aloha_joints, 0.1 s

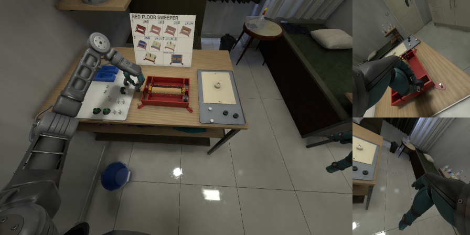R joints 107 92 -89 128 -108 83 -128, 450 -410 1077, -1 0 -100, 96 -29 -1, 96, tips 15 -12 123, 21 106 124, 4 106 125, -13 107 122. L joints 55 47 -29 71 90 -96 -63, 592 367 972, 0 0 -100, -24 97 0, 10, tips 15 -32 124, 24 -58 125, 6 -57 126, -10 -43 56. Torso joints 298. Base. Head 19 61. Camera 222 21 1444, 45 15 -88, 32 -95 0
[0.956, 0.819, -0.508, 1.245, 1.565, -1.672, -1.095, 0.10, 0.015, -0.032, 0.124, 0.024, -0.058, 0.125, 0.006, -0.057, 0.126, -0.010, -0.043, 0.056, 1.869, 1.602, -1.551, 2.228, -1.893, 1.442, -2.229, 1.00, 0.015, -0.012, 0.123, 0.021, 0.106, 0.124, 0.004, 0.106, 0.125, -0.013, 0.107, 0.122, 0.298, 0.000, 0.000, 0.000, 0.324, 1.071]

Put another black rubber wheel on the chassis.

[0.952, 0.762, -0.534, 1.213, 1.529, -1.628, -1.103, 0.00, 0.015, -0.041, 0.121, 0.023, -0.054, 0.124, 0.006, -0.052, 0.124, -0.010, -0.043, 0.056, 1.869, 1.603, -1.551, 2.230, -1.893, 1.441, -2.228, 1.00, 0.015, -0.012, 0.123, 0.021, 0.106, 0.124, 0.004, 0.106, 0.125, -0.013, 0.107, 0.122, 0.298, 0.000, 0.000, 0.000, 0.324, 1.071]
